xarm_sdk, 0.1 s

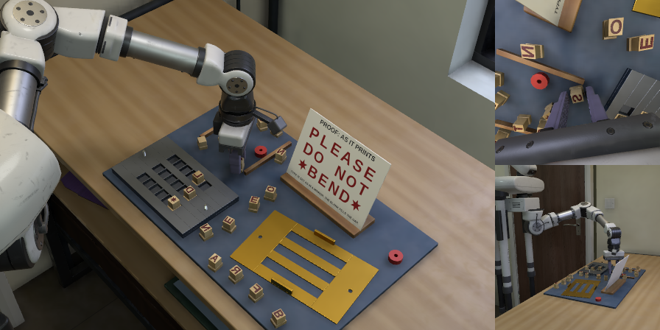R 741 -36 30, -1 0 -100, -92 -38 1, 30. Base. Camera -46 -636 1036, 56 41 -72, 59 -81 0
arm.set_servo_cartesian([740.6, -36.0, 30.0, 179.6, 0.2, -67.4])
arm.set_gripper_position(230)
base.move(0.0, 0.0, 0.0)

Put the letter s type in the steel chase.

arm.set_servo_cartesian([740.7, -36.0, 30.3, 179.6, 0.1, -67.5])
arm.set_gripper_position(0)
base.move(0.2, 0.0, 0.0)
